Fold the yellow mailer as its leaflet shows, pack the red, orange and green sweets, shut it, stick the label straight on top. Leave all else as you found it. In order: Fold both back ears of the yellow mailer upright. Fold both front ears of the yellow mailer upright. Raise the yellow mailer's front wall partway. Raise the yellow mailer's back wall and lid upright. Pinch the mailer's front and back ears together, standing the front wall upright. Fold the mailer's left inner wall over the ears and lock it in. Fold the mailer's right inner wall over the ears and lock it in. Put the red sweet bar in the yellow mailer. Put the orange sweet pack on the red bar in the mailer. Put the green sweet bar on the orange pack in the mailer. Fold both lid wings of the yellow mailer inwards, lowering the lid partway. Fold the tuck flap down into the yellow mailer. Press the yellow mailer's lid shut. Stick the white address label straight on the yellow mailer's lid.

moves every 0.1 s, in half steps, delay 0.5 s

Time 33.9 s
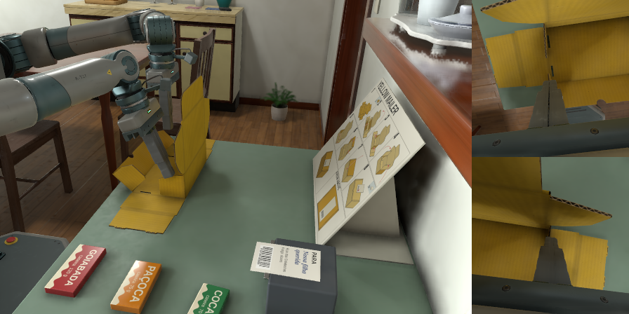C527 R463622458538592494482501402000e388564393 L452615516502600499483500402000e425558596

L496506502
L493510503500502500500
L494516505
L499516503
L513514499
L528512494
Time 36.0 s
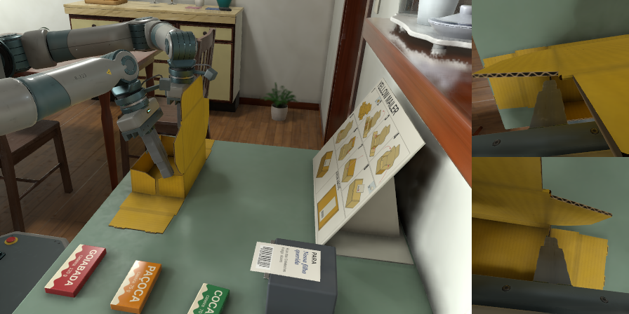C527 R462622458537593494482501402000e388563393 L465624514500600500482500402000e427563589

R504576500501500502500
R508584503
R506570504
R502542505
hold
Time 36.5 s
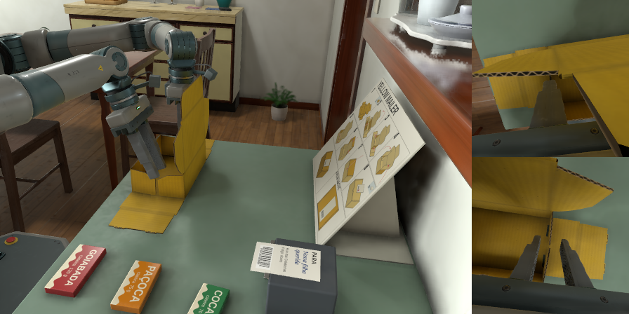C527 R456622459537593493481500402036e387563392 L465624514500600500482500402000e427563589

hold
R498500501500500500464
hold
hold
hold
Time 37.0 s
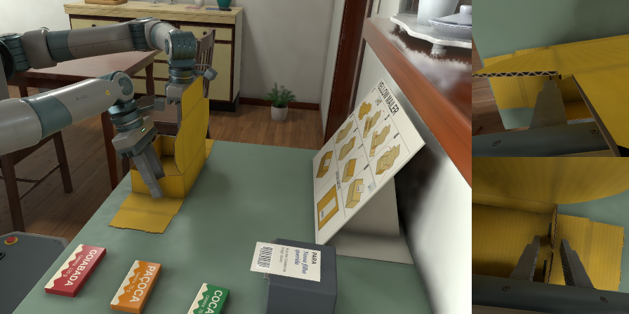C527 R458635460536593493481500402036e388571393 L465624514500600500482500402000e427563589

R500500500 L498504501
R500506500e500498500 L498486501
R500512500 L498464505498500501500
R497514499 L497446528487502501500
L494442551479500503500
L496458550479500503500
R498514501
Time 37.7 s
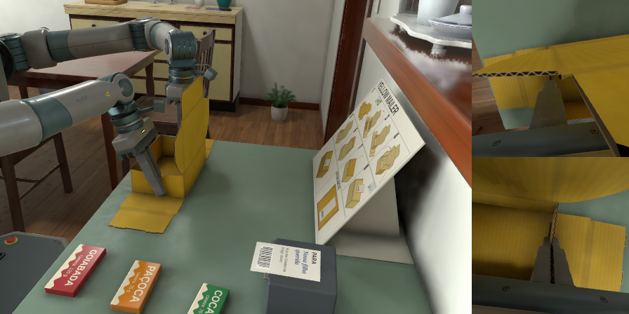C527 R458635460536593493481500402002e388571393 L465624514500600500482500402000e427563589

hold
hold
hold
hold
R497514499504500498500 L502500539490500502500
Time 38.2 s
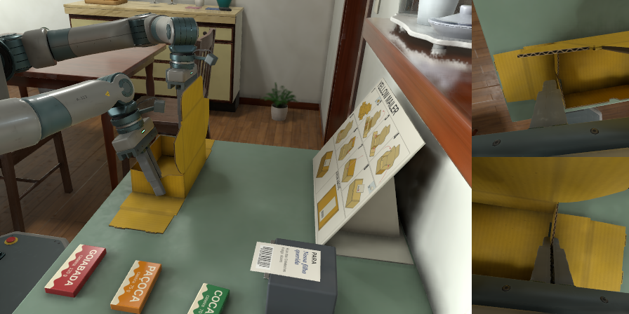C527 R458635460536593493481500402002e388570393 L465615520499600491482491402000e425562601

R497514499508500499500 L505500575480500504500
R497514499512500497500 L509500608472500506500e464534621
R498514501514500496500 L510500616470500507500e455538625
R498514501514500498500 L510498616470500507500e450538619
R497514499516500497500 L508500612469500505500e447540611
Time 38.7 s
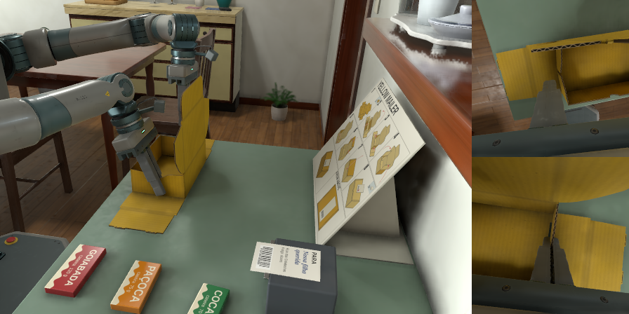C527 R458635460536593493481500402002e388570393 L465615521498599490482490402000e425562602

R497514499516500497500 L508510606468500506500
R497514499514500498500 L505524590466500507500
R498514501510500498500 L500554544466500507500
L494580496468500508500
R498514501 L489592450474500505500
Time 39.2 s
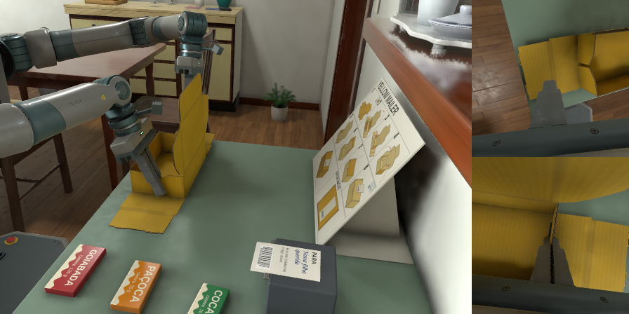C527 R458635460538593501481509402002e385573388 L466615542495596471482471406000e416570627

R498514501500500500500 L486588430480500504500
R498514501492500501500 L486560434
R498514501484500503500 L488532448e509518485
R498514501476500504500 L491510460
R498514505476500504500 L489502457
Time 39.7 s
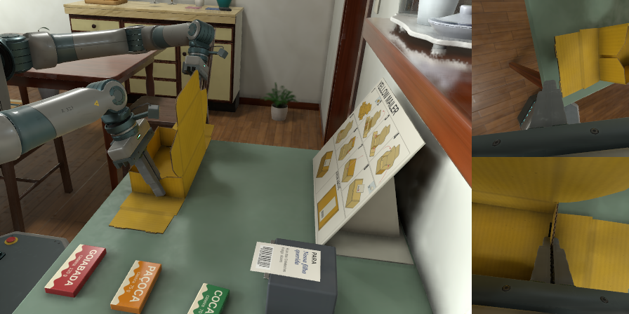C527 R458635460539592507481516403002e382575385 L467624553491586450484449416000e408582639

R498514505484500503500 L490502452
L490496454
L491482465
L493468475500500500520
L494460476
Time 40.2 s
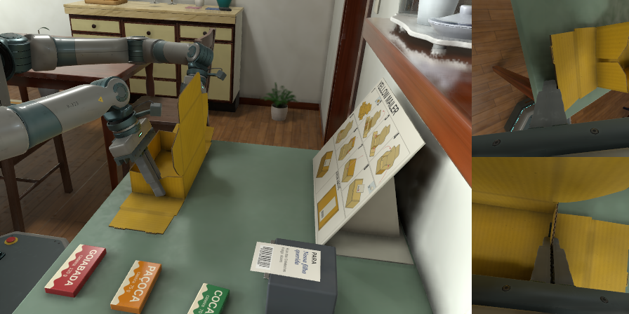C527 R458635460537593498481505402002e387572391 L465634543489582444485443419000e410587637

L492454468500500500540
L488452448497500499526
L484458430
L484462424e527476457
L484468420e529478448
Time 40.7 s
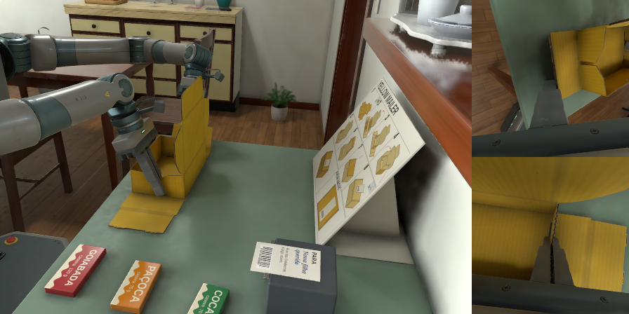C527 R458635460537593493481500402003e388571392 L464632537490582444485443419013e412586634

L482480416
L484494420502502499500
L484512430504500500500
L487526442511500500500
L491536460523500497500
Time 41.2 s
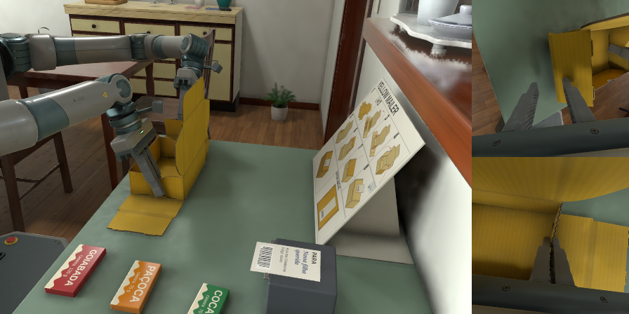C527 R458635459537592493481501402004e387571392 L462622526490582443485442420044e416581628

L494540476536500493503
L495540485546500490500
L498536490551500491506e529450408
L499534494552500490500e527450403
L501530502552500490488e521452405
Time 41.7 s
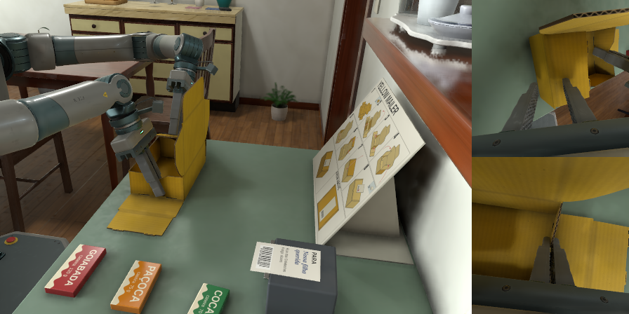C527 R458635459537593493481501402004e388571392 L459622511490583446485445418045e421580617

L502528510552500490500e517456405
L504524518551500491488
L504522518536500493500
L501520513520500496492
L502516514
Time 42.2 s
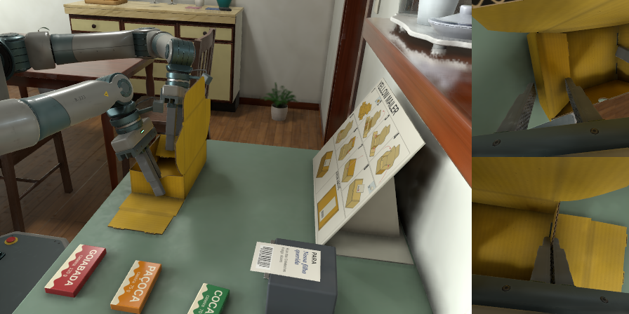C527 R458635459537593493481500402002e388571392 L458630508495596474482473405055e426571601

L502514514502500499490
L504514518502500499490
L502514519503500501490
L504514518504500500490
L503516516506500499490
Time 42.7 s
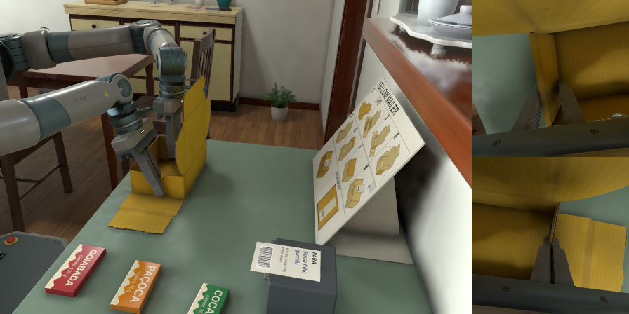C527 R458635459537593493481500402002e388571393 L459634510500600499481499402028e428566590

L502526514506500499490
L501536513506500499490
L501538513
L501538513506498499491
L500534511
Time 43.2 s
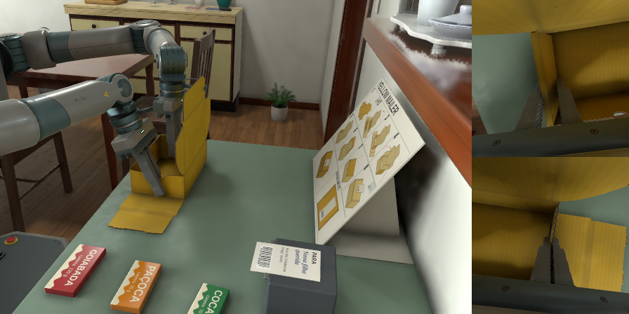C527 R458635459537593493481500402002e388571393 L459634511500600497481497402021e428567592

L500530511506500499492
L501528508504500500493
L499518503501500502495
L499516503501498502495
L499516503501500502495
